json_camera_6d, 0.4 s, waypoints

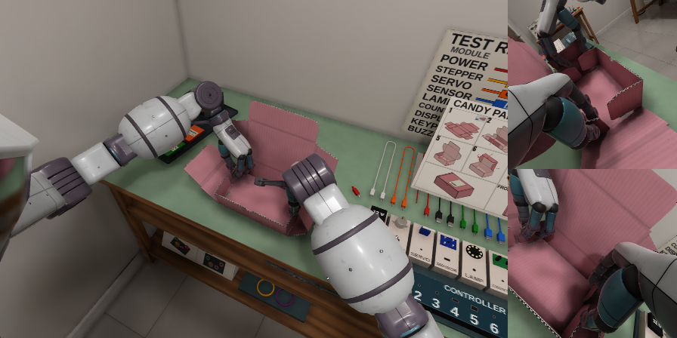R 116 85 834, -1 68 73, 26 -71 66, 53, tips 21 21 153, 30 95 155, 6 94 154. L -57 8 974, 0 72 70, -82 -40 41, 0, tips 21 -49 152, 32 -66 154, 5 -66 153. Base. Camera 1558, 1 -69 -72
{"right": {"position": [0.116, 0.085, 0.834], "rotation": [-0.965, -0.197, 0.173, 0.262, -0.708, 0.656], "gripper": 0.053, "thumb": [0.021, 0.021, 0.153], "index": [0.030, 0.095, 0.155], "middle": [0.006, 0.094, 0.154]}, "left": {"position": [-0.057, 0.008, 0.974], "rotation": [-0.570, 0.572, -0.590, -0.822, -0.396, 0.410], "gripper": 0.000, "thumb": [0.021, -0.049, 0.152], "index": [0.032, -0.066, 0.154], "middle": [0.005, -0.066, 0.153]}, "base": [0.000, 0.000, 0.000]}

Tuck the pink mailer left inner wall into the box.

{"right": {"position": [0.123, 0.083, 0.850], "rotation": [-0.965, -0.198, 0.173, 0.263, -0.708, 0.656], "gripper": 0.053, "thumb": [0.021, 0.021, 0.153], "index": [0.030, 0.095, 0.155], "middle": [0.006, 0.095, 0.154]}, "left": {"position": [-0.057, 0.012, 0.979], "rotation": [-0.572, 0.562, -0.597, -0.820, -0.403, 0.407], "gripper": 0.000, "thumb": [0.027, -0.083, 0.136], "index": [0.029, -0.043, 0.143], "middle": [0.006, -0.055, 0.147]}, "base": [0.000, 0.000, 0.000]}
